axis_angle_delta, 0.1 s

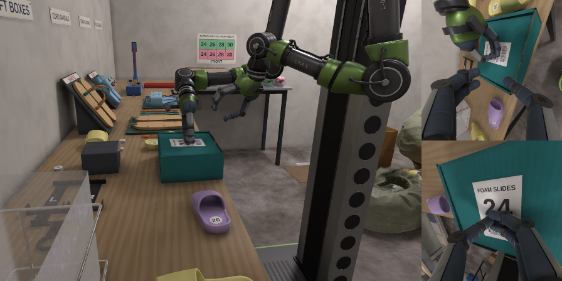R 463 -10 102, 0 42 -91, 1 -91 -42, 0, tips 0 -5 145, 12 4 145, -12 3 145. L 364 28 206, 70 -12 -70, -71 -10 -70, 40, tips 0 29 146, 12 -28 147, -12 -28 147. Base. Camera 578 941 428, -18 -93 -33, -98 19 2

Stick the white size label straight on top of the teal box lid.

right position: -1.8 -0.1 -0.4; rotation: -0.08 0.98 0.21 0.3; gripper: 0.0; thumb: 0.0 0.2 -0.1; index: 0.0 0.2 0.1; middle: 0.0 0.1 0.1
left position: 4.2 2.4 1.2; rotation: 0.87 0.31 0.39 5.2; gripper: 4.0; thumb: 0.0 0.0 0.0; index: 0.0 0.0 0.0; middle: 0.0 0.0 0.0
